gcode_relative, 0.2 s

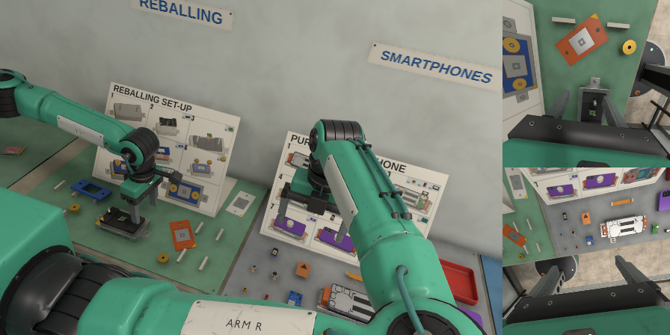R 416 -489 256, 0 0 -100, 0 -100 0, 110. L 471 -63 72, 0 1 -100, -99 10 0, 64. Base. Camera -125 -486 793, 76 19 -61, 32 -94 11

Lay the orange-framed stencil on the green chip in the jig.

T2 G91 G1 X5.7 Y-16.9 Z-3.4 A-0.3 B-0.3 C23.7 S64.5
